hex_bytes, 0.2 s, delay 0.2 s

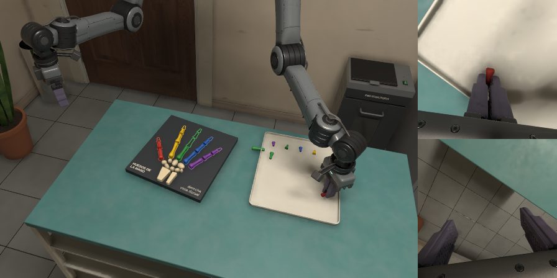R -494 706 897, 0 100 0, 46 0 -89, 94. L 378 874 623, 0 100 0, -30 0 95, 8. Base. Camera 892, 0 72 70, 100 0 0

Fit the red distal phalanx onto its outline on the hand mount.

80080080080080080000081F81B70B8047FF856FFF800800800
